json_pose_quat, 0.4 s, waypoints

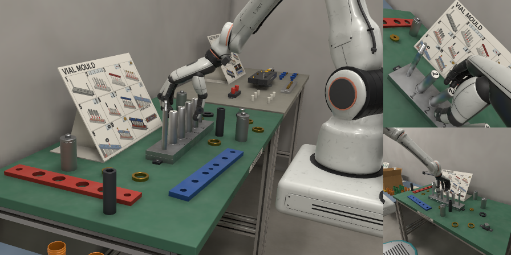R 587 -186 114, 6 0 -100, 94 33 5, 68, tips 22 22 177, 30 111 178, 5 111 178, -18 112 173, -39 115 155. Base. Camera 31 1015 480, 38 -88 -30, -91 -41 5
{"arm": {"position": [0.587, -0.186, 0.114], "rotation": [0.022, 0.581, 0.814, 0.017], "gripper": 0.068, "thumb": [0.022, 0.022, 0.177], "index": [0.030, 0.111, 0.178], "middle": [0.005, 0.111, 0.178], "ring": [-0.018, 0.112, 0.173], "little": [-0.039, 0.115, 0.155]}, "base": [0.000, 0.000, 0.000]}

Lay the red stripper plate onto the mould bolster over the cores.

{"arm": {"position": [0.589, -0.178, 0.148], "rotation": [0.021, 0.569, 0.822, 0.018]}}
